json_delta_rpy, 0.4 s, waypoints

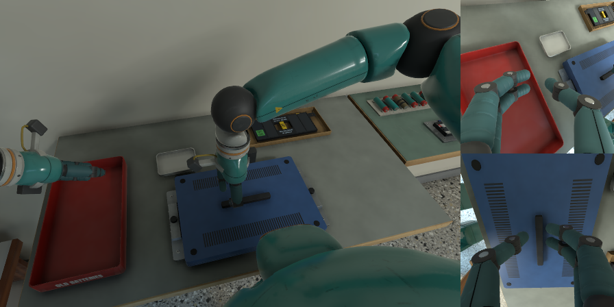R 357 41 91, 0 1 -100, 100 1 0, 24, tips 0 -21 145, 12 20 147, -12 20 147. L 443 321 140, 42 -48 -77, -46 -84 28, 21, tips 0 20 146, 12 -18 147, -12 -18 147. Base. Camera 49 127 592, 63 -17 -76, -24 -97 2

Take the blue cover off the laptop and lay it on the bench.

{"right": {"position": {"x": -0.2, "y": -0.3, "z": -9.5}, "rotation": {"roll": 0.0, "pitch": -0.1, "yaw": -0.1}, "thumb": {"thumb_x": 0.0, "thumb_y": -0.3, "thumb_z": 0.0}, "index": {"index_x": 0.0, "index_y": -0.5, "index_z": 0.0}, "middle": {"middle_x": 0.0, "middle_y": -0.6, "middle_z": 0.0}}, "left": {"position": {"x": -0.1, "y": 0.0, "z": 0.3}, "thumb": {"thumb_x": 0.0, "thumb_y": 0.7, "thumb_z": -0.4}, "index": {"index_x": 0.0, "index_y": 0.2, "index_z": 0.4}, "middle": {"middle_x": 0.0, "middle_y": 0.2, "middle_z": 0.4}}}
